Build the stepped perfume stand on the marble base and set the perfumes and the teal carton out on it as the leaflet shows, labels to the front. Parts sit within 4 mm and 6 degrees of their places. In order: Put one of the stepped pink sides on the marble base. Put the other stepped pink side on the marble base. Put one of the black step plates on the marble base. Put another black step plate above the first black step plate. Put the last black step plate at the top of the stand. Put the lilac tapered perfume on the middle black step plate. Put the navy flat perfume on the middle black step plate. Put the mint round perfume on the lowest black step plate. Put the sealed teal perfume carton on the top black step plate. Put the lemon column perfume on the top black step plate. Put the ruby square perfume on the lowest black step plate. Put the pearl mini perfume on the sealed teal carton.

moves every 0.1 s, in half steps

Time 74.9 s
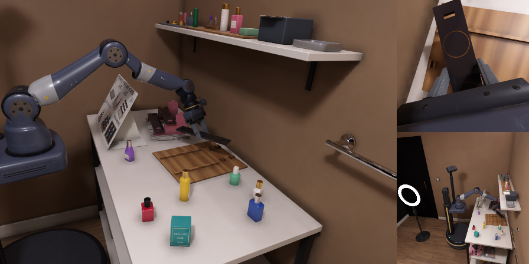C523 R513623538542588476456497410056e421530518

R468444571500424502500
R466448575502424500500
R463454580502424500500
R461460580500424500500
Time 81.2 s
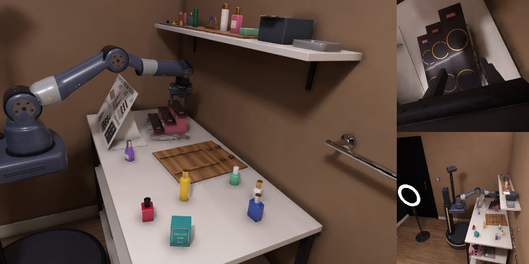C523 R480608604485588546596501530067e419539530

R502480487
hold
R500498498
hold
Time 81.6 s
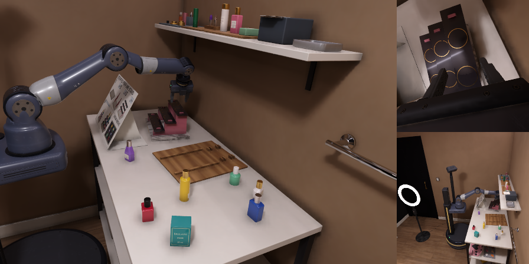C523 R480605603485588545596501530067e419538529

hold
R494494487
R489488473
R481476449
R471470426
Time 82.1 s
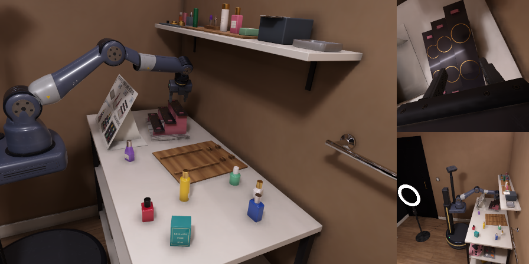C523 R478603597485588545596501530067e417531525

R464468409498504500500
R460474399498512500500
R457480396498522498500
R455486394496530499500
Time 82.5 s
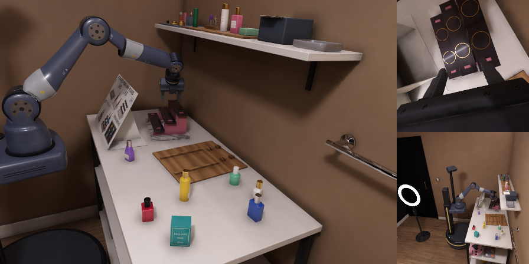C523 R471598579488588546597501523067e406511512

R451494391496536501500
R448502389496538503500
R444514390496540503500
R439524395494540501500
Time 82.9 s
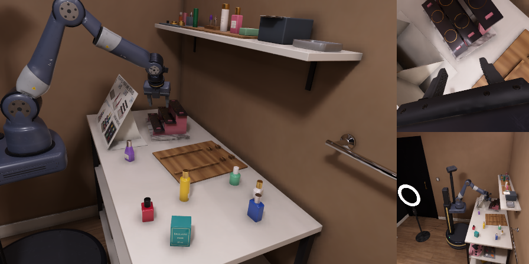C523 R459597553502589545600501492067e392497500

R436534400494540501500
R434544402496540501500
R433552408496538503500
R430558413494538503500
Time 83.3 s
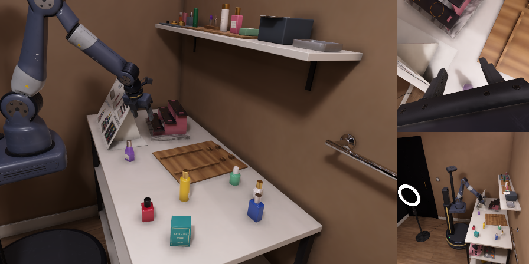C523 R445606532515590540593501463067e380491492

R429562417496540503500
R429564421496540503500
R437562430496536503500
R445554439496532503500
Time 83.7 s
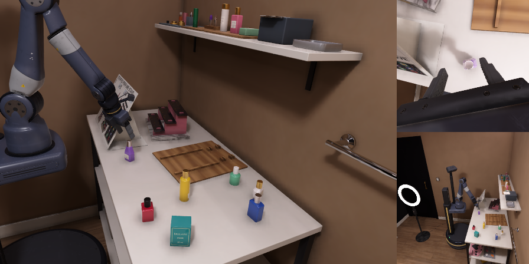C523 R430619515524591532578501438067e377490488

R460540454496522503500
R475524472498512500500
R488512488500506500500
hold
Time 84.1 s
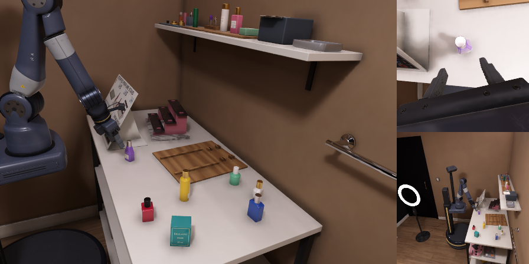C523 R424625508527592529570501429067e380491487

hold
hold
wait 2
R502502502
hold
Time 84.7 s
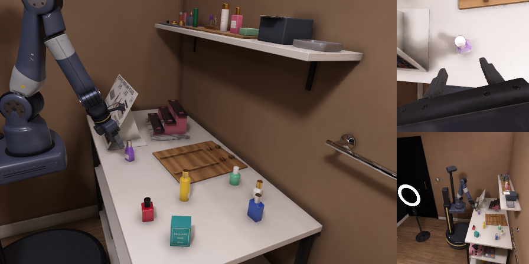C523 R424625508527592528570501429067e380491488

R500500500
hold
hold
R504502501500498500500
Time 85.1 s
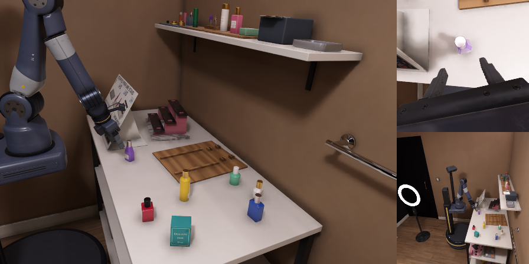C523 R424625508527592528570501429067e380491488

R509506505502494498500
R517512507507490495500
R524518508509488492500
R526522510508486490500
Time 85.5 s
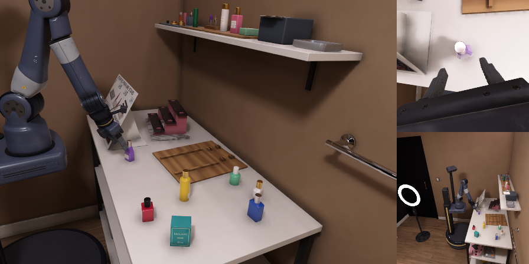C523 R428628510528590534575502434067e387494487

R522524512509488492500
R520528513
R517534515
R515538518
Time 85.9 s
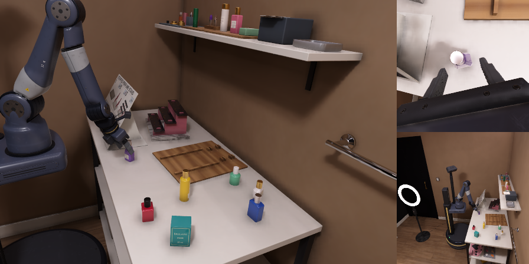C523 R432635513529587539578502438067e398500488

R515538518
R513534516
R510526512
R505514507
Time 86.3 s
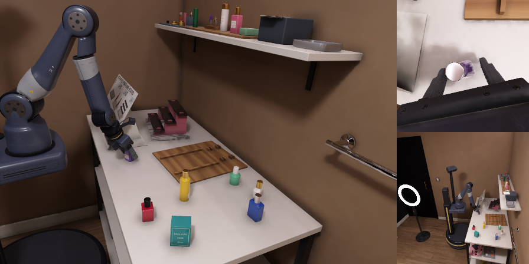C523 R435642516529587539578502438067e407506492

R500504502
hold
hold
hold
R500500500
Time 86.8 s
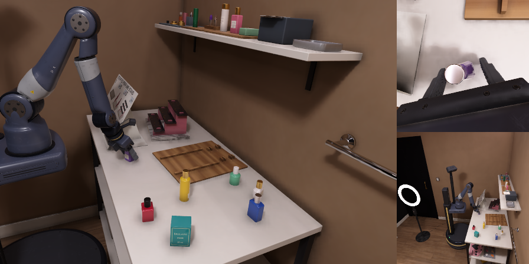C523 R435643517529587539578502438067e408507492

R500500500500498500460
R500500500500498500460
R500500498500500500460
R500500498500500500460
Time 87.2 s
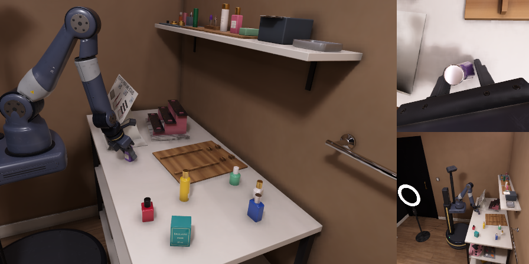C523 R435643517529587539579502438042e408507492

R498498500500500500460
R500498500500500500490
R500498500500500500490
R500500498500500500490
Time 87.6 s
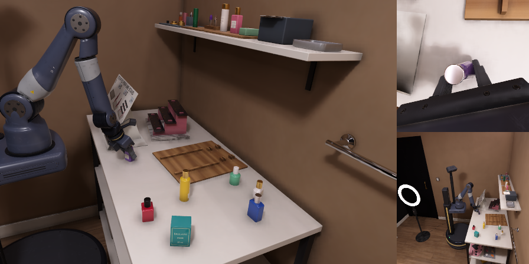C523 R435643517529587539579502438040e408507492

R498488498
R498470498
R498458500500502500500
R500458500
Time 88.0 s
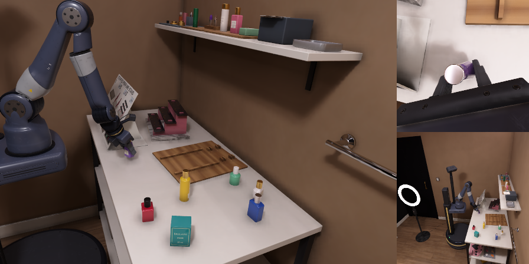C523 R435637517529588539578502438040e402502491

R500470500
hold
hold
hold
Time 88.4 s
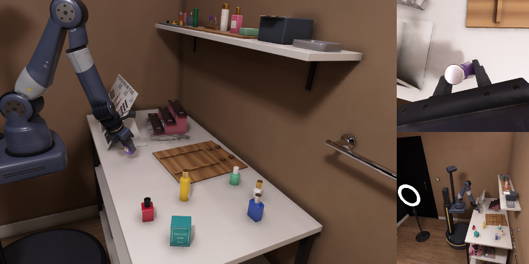C523 R435634517529588539578502438040e398500491

hold
R507488503
R517474505500504500500
R528458507500506500500
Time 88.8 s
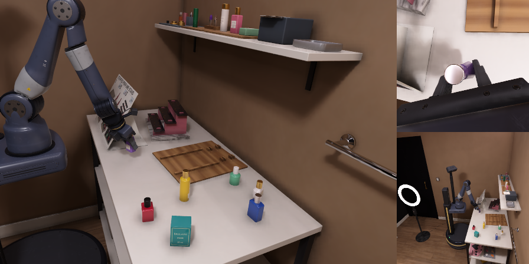C523 R438631518529588538577502436040e396498491

R534448510500508500500
R539440514500508500500
R543434515500510500500
R549428516500510500500
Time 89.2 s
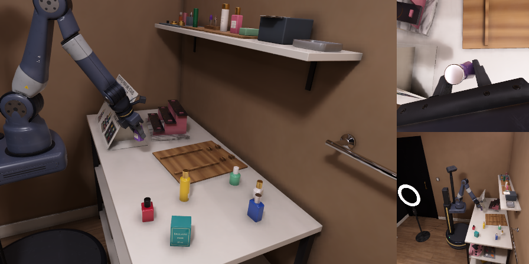C523 R447618521532588536573501432040e386493491

R554420521500512500500
R559410534500514500500
R557406549500514500500
R550410568500516500500
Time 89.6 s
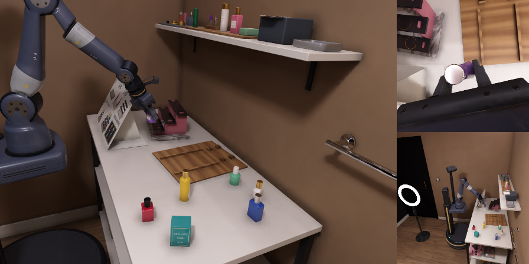C523 R460599529535588531566501425040e378491491

R541422586502516500500
R524438605502516500500
R510456614500516500500
R495474623500516500500
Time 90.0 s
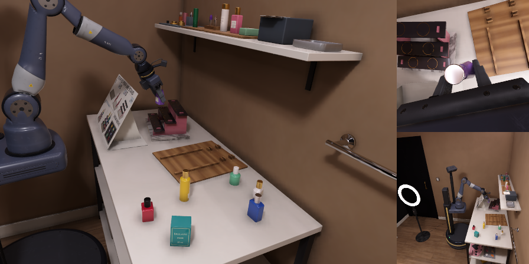C523 R464587553539588526556499417040e378491498

R486488626502516500500
R481496625502516500500
R479502623502514500500
R479510621502514500500
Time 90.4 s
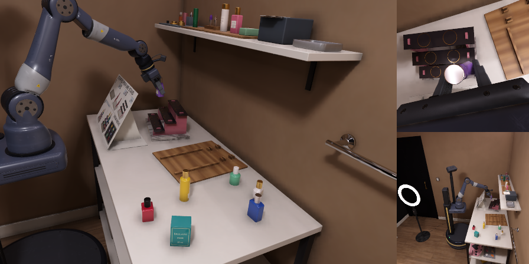C523 R460588580542588521547499412040e381496512

R483516621502516500500
R486530620502516500500
R491546611502514500500
R500568591502514500500
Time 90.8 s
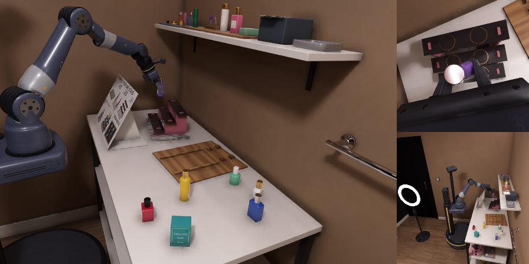C523 R458594603545588516537498407040e385507530

R508584570502512500500
R512580547502508500500
R511564530500506500500
R511548516
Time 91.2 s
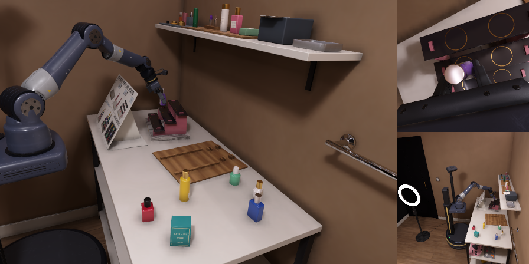C523 R460613615546588512530498404040e390521543

R509540507
R506520499
R502504498
hold
hold
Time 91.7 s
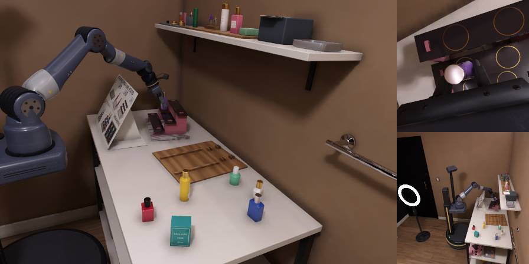C523 R461617616546588513530498405040e392525545

hold
hold
R499496496
hold
R499496496
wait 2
R500498498
R502502498
R504506499
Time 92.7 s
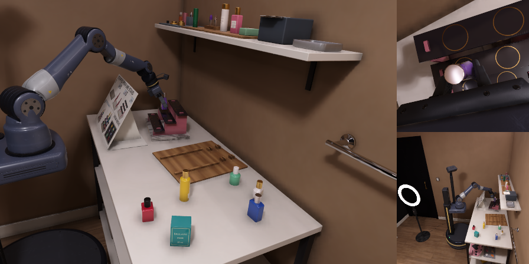C523 R461618616546588513530498405040e392525545

R506508499
R504508499502502500500
R502508500
R500508498
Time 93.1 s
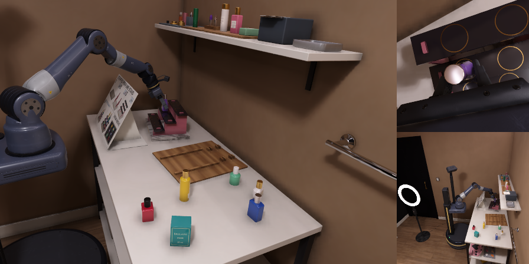C523 R462620616546588513529499404040e393526546

R500508498
R500506498
hold
hold
R500498498
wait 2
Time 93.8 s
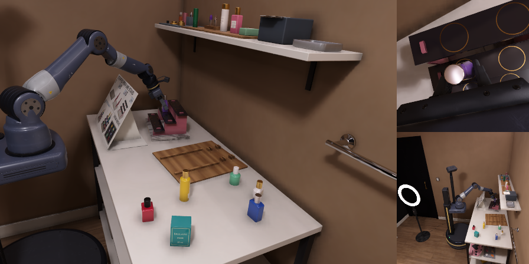C523 R462621616546588513529499404040e393527546

hold
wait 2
R499498496500500500520
hold
hold
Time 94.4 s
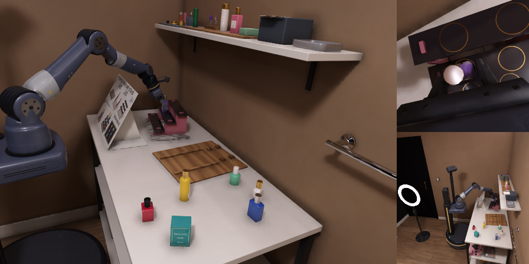C523 R462621616546588513529499404057e393527546

hold
hold
hold
R498490498
R493474497
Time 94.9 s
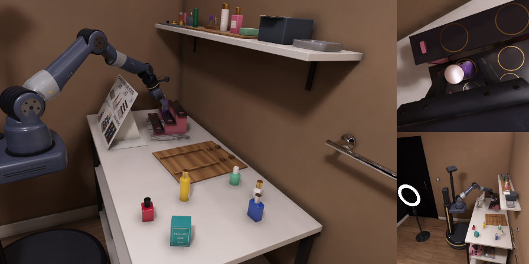C523 R462620616546588513529499404060e393527546

R487456494
R484440493
R484436493
R487450494
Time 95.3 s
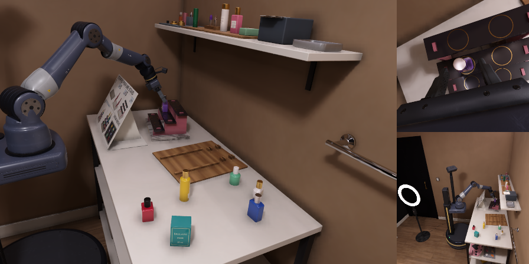C523 R459608615546588513529499404060e390520543

R493470495
R497484496
hold
hold
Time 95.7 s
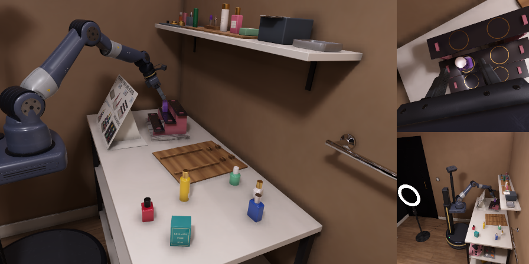C523 R459605615546588513529499404060e389518542

R501480494500504500494
R506458487500510498500
R520442462500518498500
R535440433500524498500
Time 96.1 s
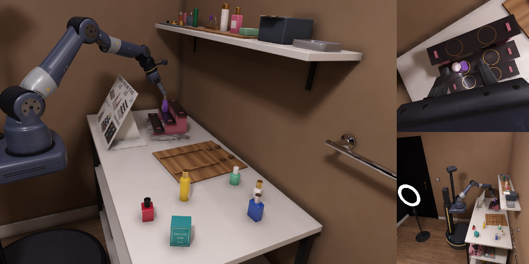C523 R462596610548587508519498402054e388516539

R549456410502528498500
R557472399502530498500
R561488394500530498500
R560498392500530498500
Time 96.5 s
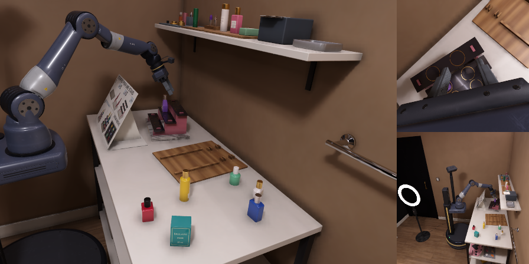C523 R474591589550587497497499400054e391511531

R559510394500530498500
R557524397497530496500
R554544401497530496500
R547558411500530498500
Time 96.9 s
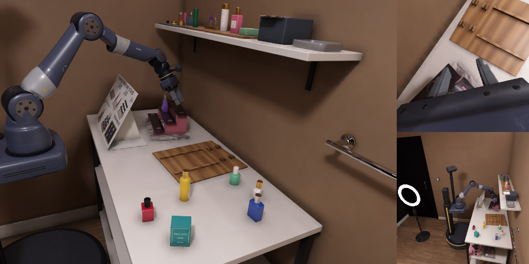C523 R487598567550586485475498403054e397511525

R538570426500528498500
R529574444499524496500
R518562462500518498500
R508540478500512498500
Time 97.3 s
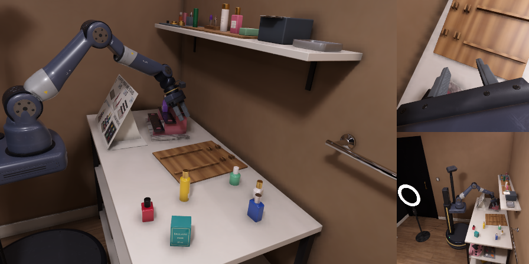C523 R492613556548585477460498409054e405517525

R502518489
R499504496500502500500
hold
hold
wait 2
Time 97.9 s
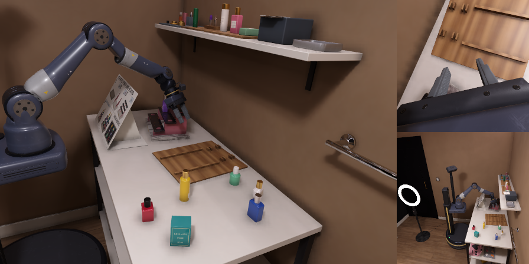C523 R492614556548585476458498409054e406519526

R498498500
hold
hold
hold
B500497500
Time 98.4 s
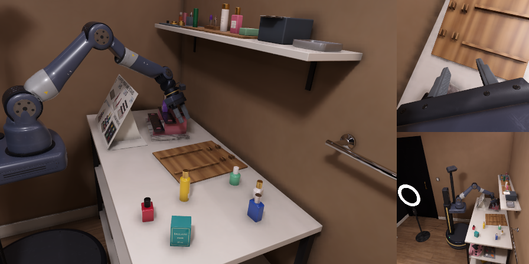C523 R492614556548585476458498409054e406519526

B498488500
B496476500
B494464500
R501500496 B492453500
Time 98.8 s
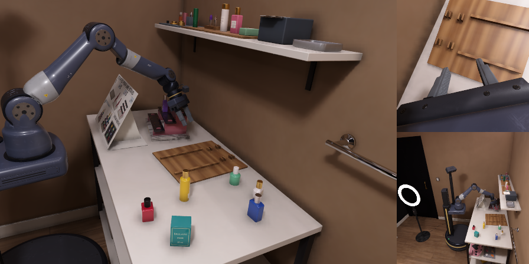C523 R498614545548584476458498409054e411519517

B491446501
B491441501
B490438500
B490437500
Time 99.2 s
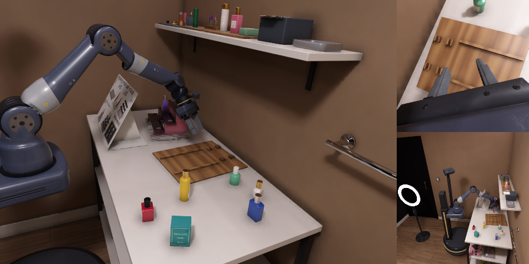C523 R510614522548585476458498409054e422519495

B490441500
B491446500
B492454500
B494464501
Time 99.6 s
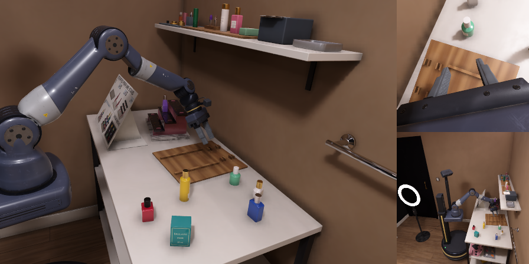C523 R520614502548585476458498409054e433519473

B496476500
B498489500
hold
hold
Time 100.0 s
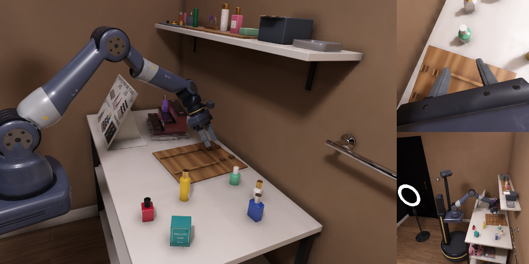C523 R522614498548585476458498409054e436519468

hold
hold
R509500480500506500500
R520504460500512498500
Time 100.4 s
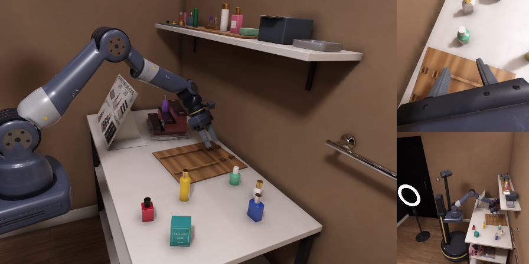C523 R523615496547584475455498410054e436519467

R534510435500522498500
R545512417500528498500
R552512404498532498500
R553514397498534498500
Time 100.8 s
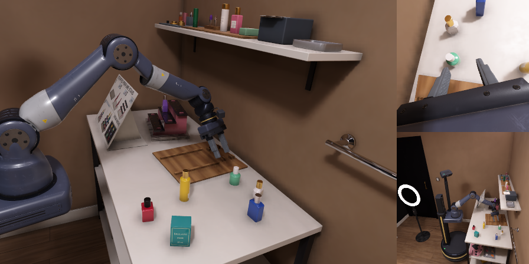C523 R533618478542584464437498422054e444524463

R553514396497534496500
R553514396497534496500
R553514397497536496500
R554514399498534498500
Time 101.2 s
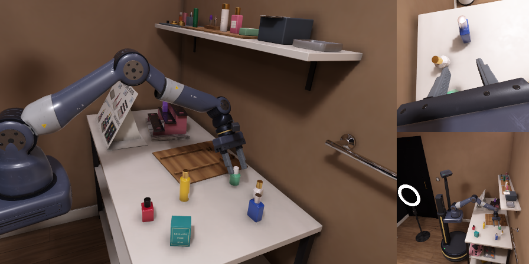C523 R545621456532582453419498441054e454533456

R549514406498532498500
R543512418498528498500
R530508440498520498500
R520504460498514498500
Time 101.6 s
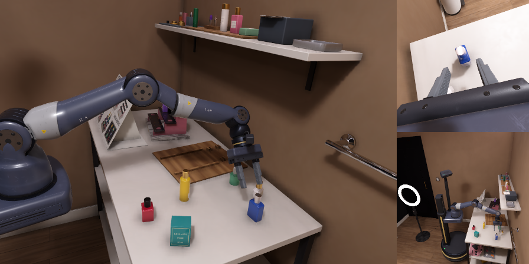C523 R554624440523581446410498457054e462546449

R509500482
R501498496
hold
hold
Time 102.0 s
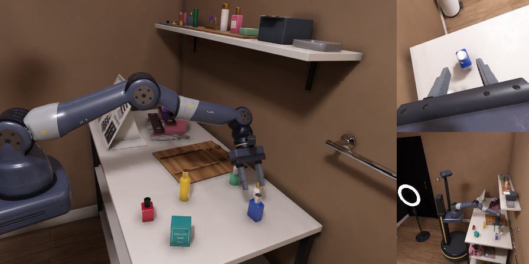C523 R555624439523581446409498459054e464549449

R497502496500494500500
R497508494500488500500
R496514490500484500500
R500520488500484500500
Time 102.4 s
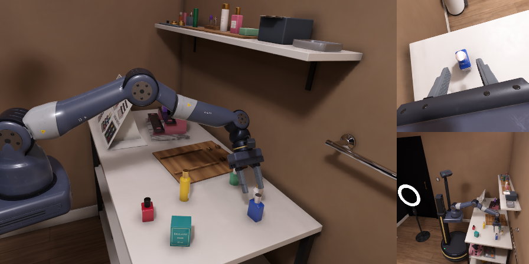C523 R554627438527581448413497451054e463545448

R503528483
R509532480
R510532478
R510532478
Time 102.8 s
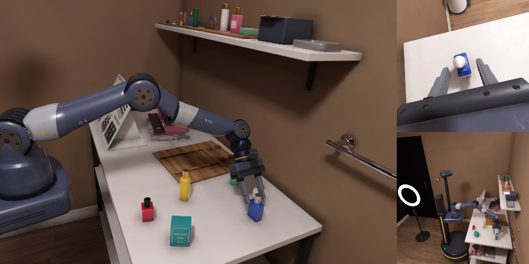C523 R556634433528581449414497449054e464548446

R511528480
R507524485
R503514491
hold
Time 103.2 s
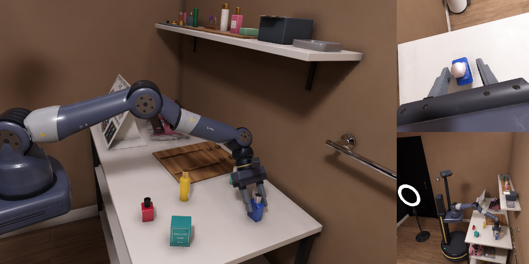C523 R558638431528581449414497449054e466553444

hold
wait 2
R498498500500498498460
R498498500500498498460
R500496500500500500460
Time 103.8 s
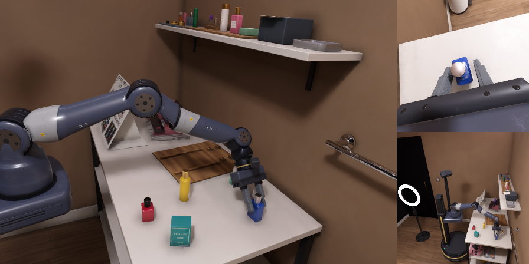C523 R558638431529581449415498448039e466552444

R500498498500500500460
R498498498502500500466
R498498498
R498496498
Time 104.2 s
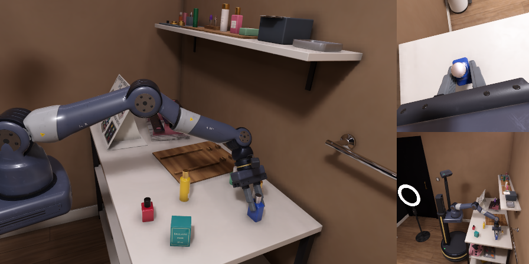C523 R558638431529581449414498448028e466552444

R498480498
R500462500498502500500
R500456500
R498462500500500500500
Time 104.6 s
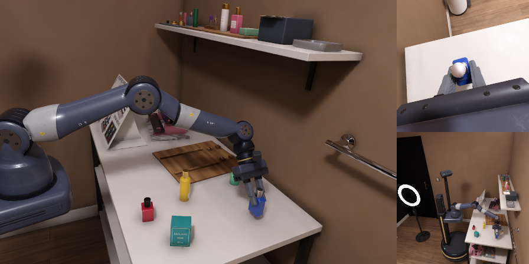C523 R558632431528581449414498449028e465550444

R498474500
hold
hold
hold
R489494508500494500500
